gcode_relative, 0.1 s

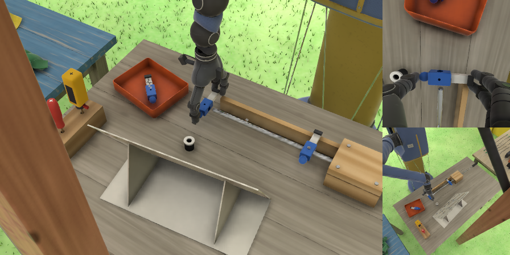R 719 -135 66, -2 0 -100, -99 -15 2, 113, tips 0 -71 177, 15 66 178, -15 63 178. Camera 1431 461 1043, -47 -44 -76, -65 76 -4

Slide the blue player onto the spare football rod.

G91 G1 X-1.8 Y3.3 Z-1.1 A0.0 B0.1 C-0.5 S98.2
